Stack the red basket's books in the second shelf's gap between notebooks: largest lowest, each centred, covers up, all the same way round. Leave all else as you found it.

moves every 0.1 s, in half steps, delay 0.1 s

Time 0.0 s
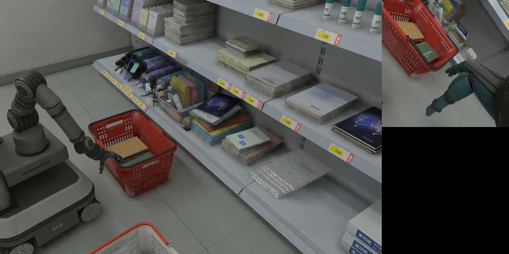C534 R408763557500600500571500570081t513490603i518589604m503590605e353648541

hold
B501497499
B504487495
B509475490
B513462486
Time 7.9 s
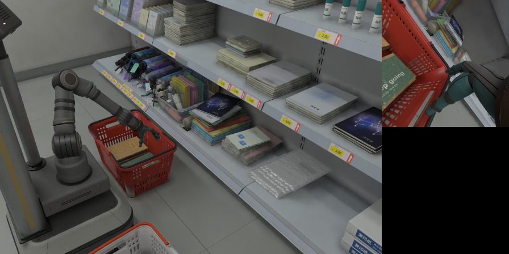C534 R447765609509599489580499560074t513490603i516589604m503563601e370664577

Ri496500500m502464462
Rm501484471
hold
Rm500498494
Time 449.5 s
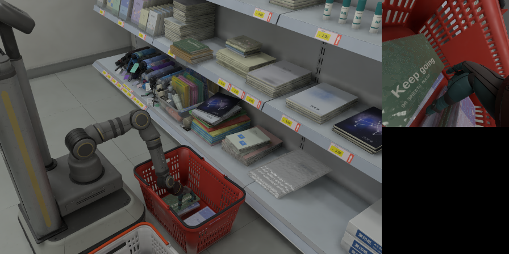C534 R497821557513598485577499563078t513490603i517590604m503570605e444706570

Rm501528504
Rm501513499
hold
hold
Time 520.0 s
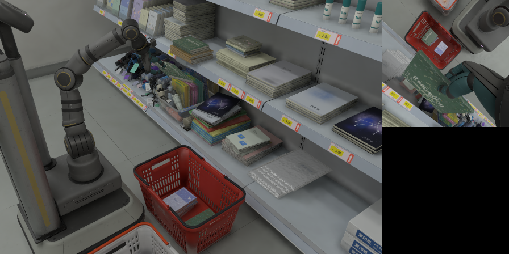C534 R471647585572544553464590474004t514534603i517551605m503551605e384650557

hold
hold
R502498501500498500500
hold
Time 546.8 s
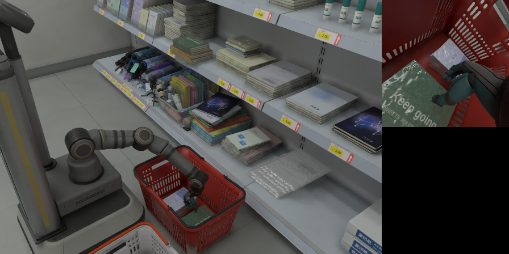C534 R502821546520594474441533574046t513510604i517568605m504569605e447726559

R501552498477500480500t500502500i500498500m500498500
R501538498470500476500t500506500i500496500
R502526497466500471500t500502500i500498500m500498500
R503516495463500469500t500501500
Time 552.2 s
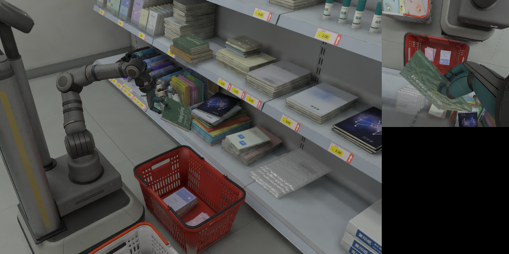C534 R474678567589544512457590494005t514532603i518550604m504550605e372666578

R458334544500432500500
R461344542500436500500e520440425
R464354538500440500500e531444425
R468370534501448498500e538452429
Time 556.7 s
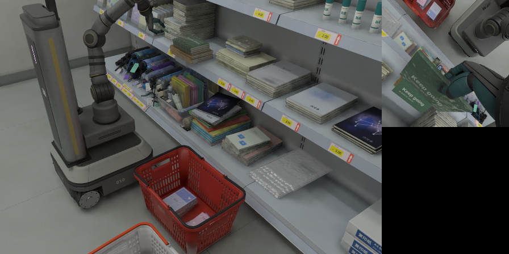C534 R466643690573544552464590474005t514533603i517550605m504550605e382651673

hold
hold
hold
hold
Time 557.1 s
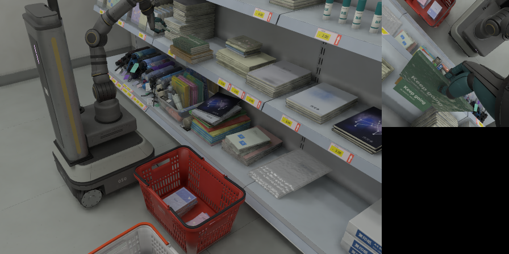C534 R466643689573544552464590475005t513533603i517550605m504550605e382651673

R513512510504500493500
R529528522508498486500
R547548535513498478500
R559562545517496471500
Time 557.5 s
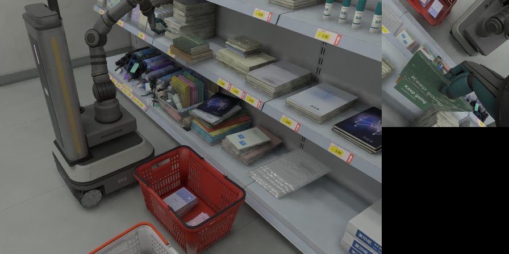C534 R470646692575538554470593478005t513533603i517550605m504550605e380653675

R564570550519496467500
R561572546521498466500
R550572537520498470500e462520517
R537570524517500475500e463518511
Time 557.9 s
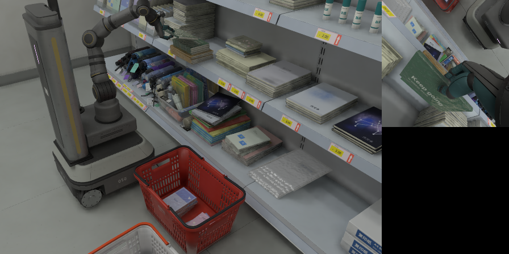C534 R478655699579521558484598486005t513533603i517550605m504550605e374657680

R524564514514500480500e465514505
R514556508510500483500
R507546504508500486500
R503534499506502490500t500513494i500493497m500495498
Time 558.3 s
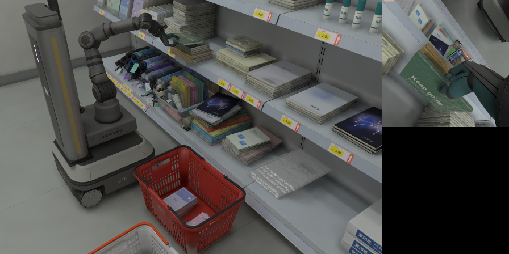C534 R482665702580507560495600494005t513533603i517550605m504550605e369659681

R501522498t500504498i500497499m500498499
Rt500499500i500501500m500501500
Rt500499500i500501500m500502500
Rt500499500i500502500m500502500
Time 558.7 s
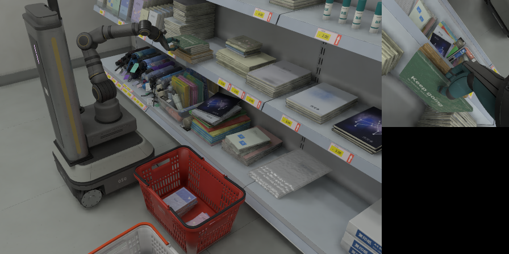C534 R482668702581503559499600496008t513531603i517552605m504552605e367659681

Rt500498500i500502500m500502500
Rt500494500i500505500m500505500
Rt500493501i500505500m500504500
Rt500493501i500503500
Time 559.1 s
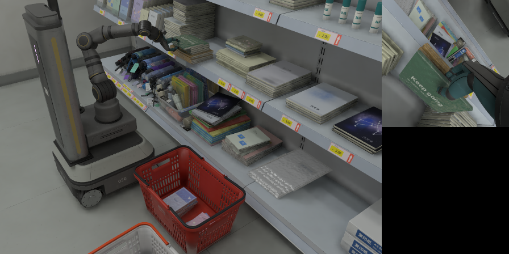C534 R482668702581503559499600496017t513526603i517557605m504556605e367659681

hold
hold
hold
R486500489
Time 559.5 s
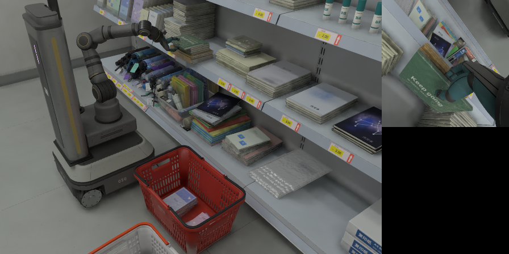C534 R482668702581503559499600496022t513522604i517558605m504557605e367659681

R468500479t500496500i500503500m500503500
R456500469498500503500t500491500i500508500m500509500
R452504467495500509500
R461512472489500519500
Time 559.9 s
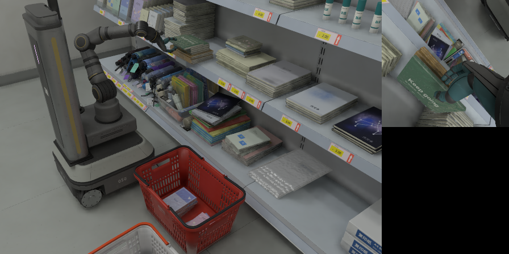C534 R477668698581505559498600495036t513516604i517564605m504564605e363662681

R473520479483502529500
R483524485477502538500e529484499
R492524490476504539500e540480496
R506518501482504531500
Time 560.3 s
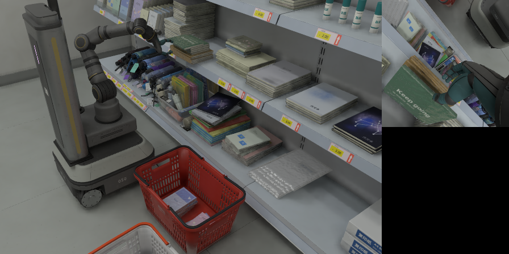C534 R473673695579525557481597485040t513514604i517565605m504566605e366661682

R521512512489502519500
R532506521
R538502525
R540500526
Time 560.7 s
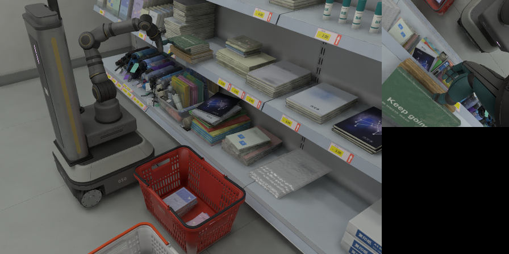C534 R477674698577534554472594480040t513514604i517565605m504566605e372658681

R537500527
R531500523
R525498517
R515498509t499499500
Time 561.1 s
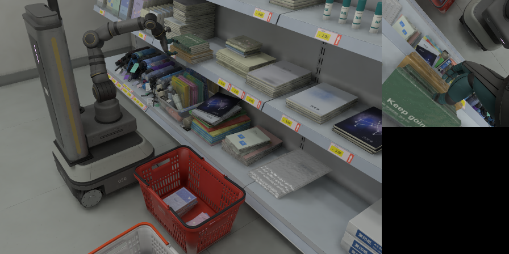C534 R482674702577534554472594480039t513514604i517565605m504566605e376657681

R506498501
R491490492
R475476483499500502500
R468452476497500505500
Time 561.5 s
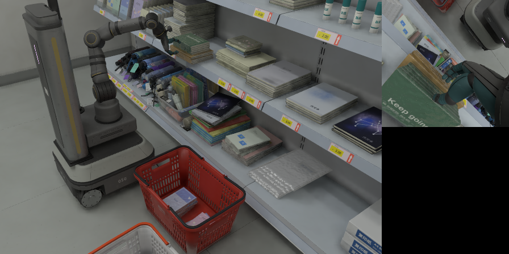C534 R481673701577534554472594480040t512513604i517566605m504566605e376657681

R468428472495500509500e504486481
R471404471493500512500e526478471
R474388470492500514500e546470462
R477384472491500515500e562468455
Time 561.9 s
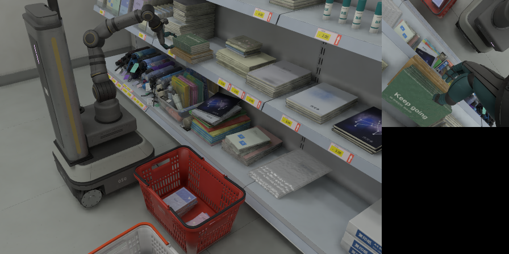C534 R475658696574541553466591476040t512513604i517566605m504566605e379654678

R480386472489500514500e572470450
R482400475490500513500e573474448
R485416479494500510500
R490444485496500507500
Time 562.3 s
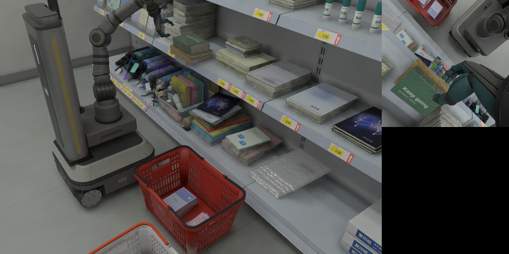C534 R472643693571549550460587471040t512513604i517566605m504566605e390650670

hold
R498488496
hold
hold
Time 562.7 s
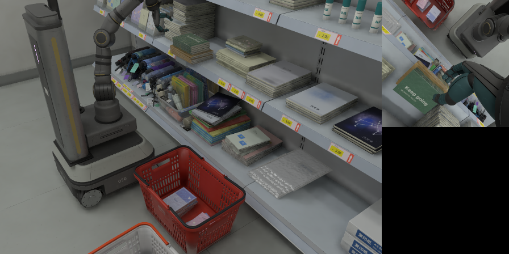C534 R471640692570550550459586471040t512513604i517566605m504566605e394649668

hold
hold
B494498500
B483495501
B470491502
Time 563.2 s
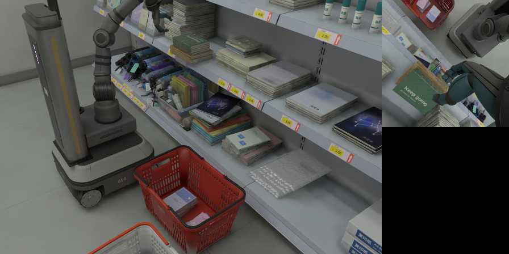C534 R470641690570550550459586471040t512513604i517566605m504566605e392649666

B460488503
B451485503
R501498498 B444483504
B438481504
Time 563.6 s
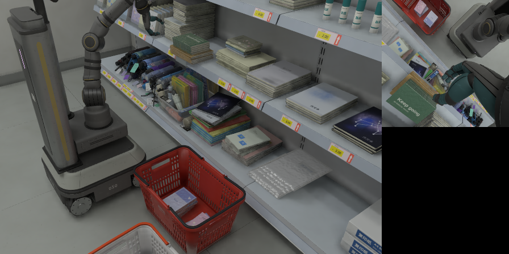C534 R455640671570550551459586470040t512513604i517566605m504566605e379649649

B436480504
B437480504
B440482504
B445484504
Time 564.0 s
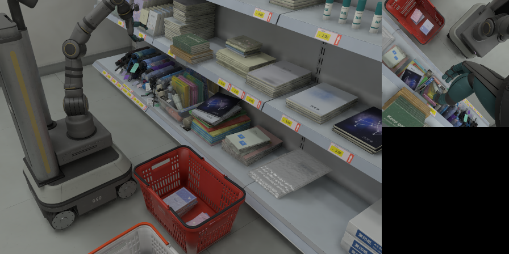C534 R438640650569550552460586470040t512513604i517566605m504566605e363649627

B453486503
B463488503
B473491502
B485495501
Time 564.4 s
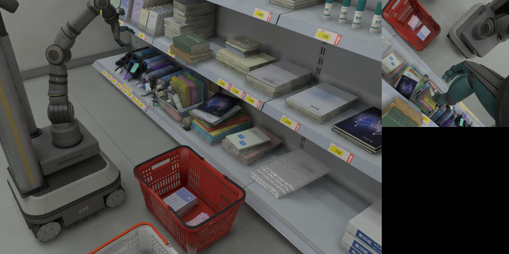C534 R429640638569550552460587470040t512513604i517566605m504566605e353649613

hold
hold
hold
hold
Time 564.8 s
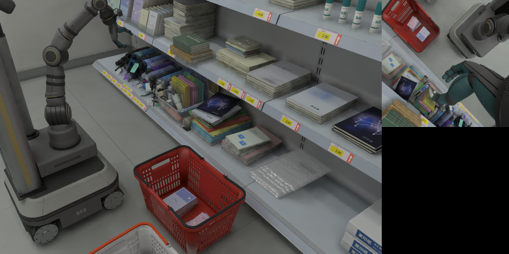C534 R429640638569550552460586470040t512513604i517566605m504566605e352649612

hold
B500494500
B499483500
B499469500
B498458500
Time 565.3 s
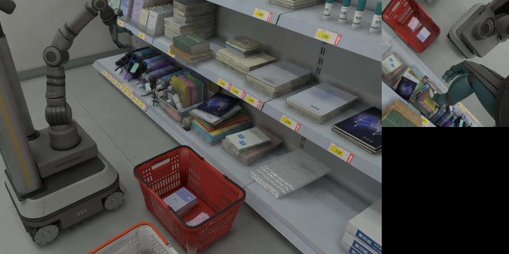C534 R431640635569550552460586469040t512513604i517566605m504566605e356649607

B498448501
B498441501
B498436501
B497434500
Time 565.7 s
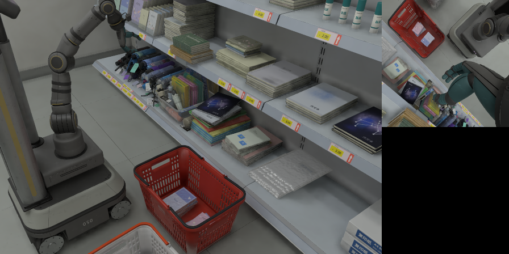C534 R447640614569550552460586469040t512513604i517566605m504566605e370649587

B497434500
B498437501
B498443501
B498450501
